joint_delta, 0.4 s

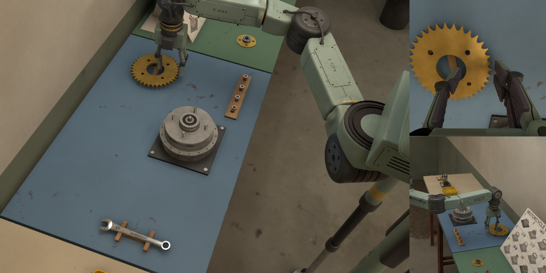R joints 57 98 -89 76 -82 93 94, 799 -194 46, 0 0 -100, -97 -26 0, 57. Torso joints 619. Base. Camera 337 621 903, 23 -57 -79, -89 -46 8

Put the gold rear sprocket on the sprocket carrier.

R501491493506492490503500 B500500500
